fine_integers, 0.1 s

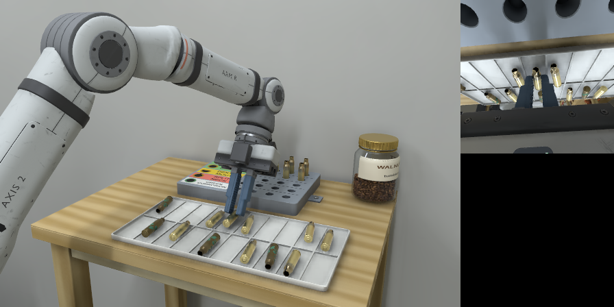R 542 143 30, -43 -32 -84, 61 -79 -1, 12. Camera 208 -501 355, 43 86 -29, 89 -45 0
54206,14292,3029,27070,9265,-7942,1232

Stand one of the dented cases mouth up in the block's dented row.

54398,14533,4686,27890,10412,-6195,934
